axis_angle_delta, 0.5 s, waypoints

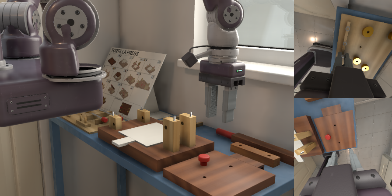R 352 -325 190, -1 0 -100, 1 -100 0, 40. L 296 487 34, 0 1 -100, 100 1 0, 11. Base. Camera -213 -820 409, 57 79 -24, 81 -59 -1

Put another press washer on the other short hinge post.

right position: 0.0 0.0 0.0; rotation: 1.00 -0.08 0.00 0.1
left position: 1.4 -12.9 4.2; rotation: -0.01 -0.01 -1.00 32.7; gripper: 0.0
base: 0.0 0.0 0.0
